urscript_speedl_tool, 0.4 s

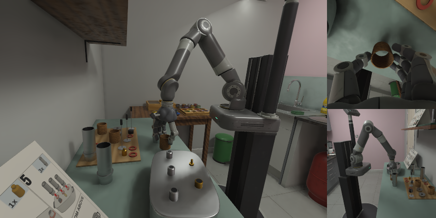R 25 342 749, 0 100 0, -61 0 79, 57, tips 0 -40 176, 30 36 178, 0 41 179, -30 36 178. Base. Camera 419, 1 24 97, 100 -4 0

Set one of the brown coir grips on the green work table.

speedl(in_tool([0.000, 0.000, 0.045, 0.00, 0.00, 0.00]), a=5)
rq_move(185)
set_thumb([0.000, 0.000, 0.000])
set_index([0.000, 0.000, 0.000])
set_middle([0.000, 0.000, 0.000])
set_ring([0.000, 0.000, 0.000])
set_base([0.000, 0.000, 0.000])
